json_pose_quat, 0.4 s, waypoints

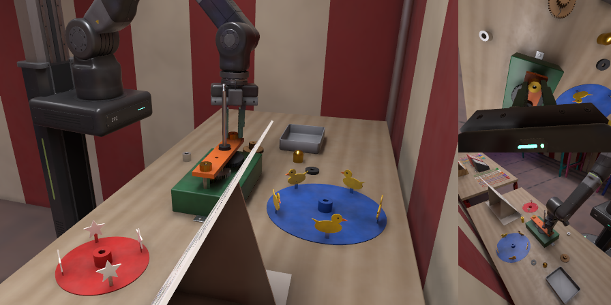R 577 -97 115, 1 -7 -100, 87 50 -3, 25. Base. Camera 959 -911 426, -40 83 -38, 90 43 -1
{"arm": {"position": [0.577, -0.097, 0.115], "rotation": [0.021, 0.500, 0.865, -0.031], "gripper": 0.025}, "base": [0.000, 0.000, 0.000]}

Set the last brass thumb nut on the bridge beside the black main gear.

{"arm": {"position": [0.577, -0.096, 0.114], "rotation": [0.031, 0.831, 0.555, -0.015], "gripper": 0.001}}
